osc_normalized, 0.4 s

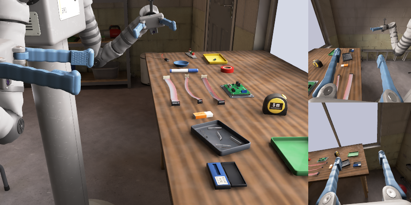R 328 -545 283, 98 16 -14, 16 -99 1, 124. L 385 62 248, 18 -98 -7, -97 -16 -17, 124. Camera 493 -975 415, -10 91 -40, 99 10 -1

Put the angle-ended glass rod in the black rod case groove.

[0.069, 0.067, -0.030, -0.046, 0.038, 0.083, -1.00, 0.000, 0.000, 0.000, 0.000, 0.000, 0.000, -1.00]
